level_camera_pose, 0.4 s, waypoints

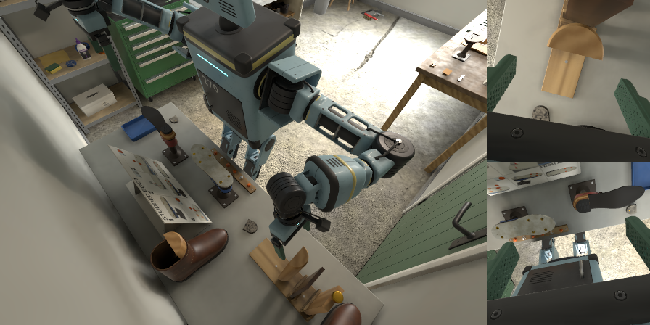R -388 383 630, 0 100 0, -67 0 74, 110. L 146 667 197, 24 94 -23, -70 1 -71, 102. Base. Camera 981, 1 82 57, 100 -1 0
R403596408500600500433500574110 L537667299524594477430501429102 B500500500

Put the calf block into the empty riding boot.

L540684293523594476428500430102
